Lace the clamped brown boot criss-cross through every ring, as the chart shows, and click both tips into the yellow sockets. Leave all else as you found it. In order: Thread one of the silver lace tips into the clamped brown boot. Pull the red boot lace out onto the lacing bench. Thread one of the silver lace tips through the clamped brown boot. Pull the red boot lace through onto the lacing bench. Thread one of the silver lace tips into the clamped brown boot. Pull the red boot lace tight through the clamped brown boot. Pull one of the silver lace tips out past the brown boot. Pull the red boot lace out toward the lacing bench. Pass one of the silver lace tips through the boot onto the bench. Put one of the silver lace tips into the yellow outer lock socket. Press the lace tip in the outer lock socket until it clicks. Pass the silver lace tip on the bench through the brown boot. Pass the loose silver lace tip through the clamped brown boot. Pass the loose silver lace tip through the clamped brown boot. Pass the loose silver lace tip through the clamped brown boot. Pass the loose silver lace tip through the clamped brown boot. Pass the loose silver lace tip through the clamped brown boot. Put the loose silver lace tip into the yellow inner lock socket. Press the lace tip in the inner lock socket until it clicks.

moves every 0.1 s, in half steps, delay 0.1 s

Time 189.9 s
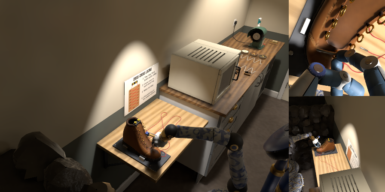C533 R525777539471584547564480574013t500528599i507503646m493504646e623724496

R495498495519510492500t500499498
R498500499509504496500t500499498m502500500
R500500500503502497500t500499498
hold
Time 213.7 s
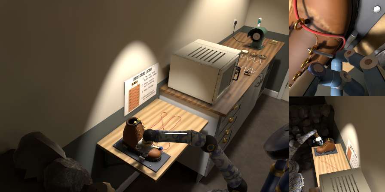C533 R509785533488590543436526428013t500527599i507503646m493504646e597739507

R510494506
R510492506
R510492506t500499498
R510492506
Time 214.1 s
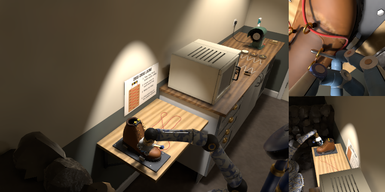C533 R511784535488589543436526428013t500528601i507503646m493504646e598738508

R509492504
R509492504
R509492504
R510490506t500500501
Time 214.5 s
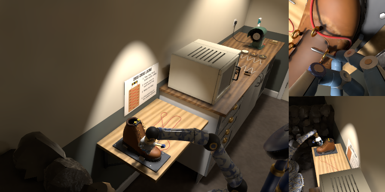C533 R512783536488590543436526427012t500527598i507503646m493504646e600736508

R510490506t500501501
R510492506t500501502
R507494504t500501502
R505496503
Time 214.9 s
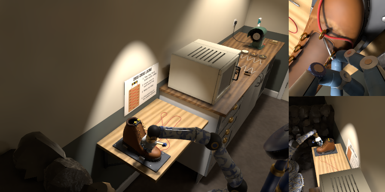C533 R514781537488589543436526428013t500528600i507503646m493504646e602735508

Rt500499498
Rt500499498
Rt500499498
R500498500
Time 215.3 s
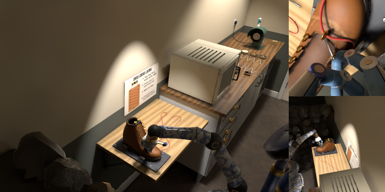C533 R515781537488589543436526428012t500527599i506503646m493504646e603735508

R501492498m501499500
R505484497498500500500
R508484498493498504500t500501501
R507488503486494509500
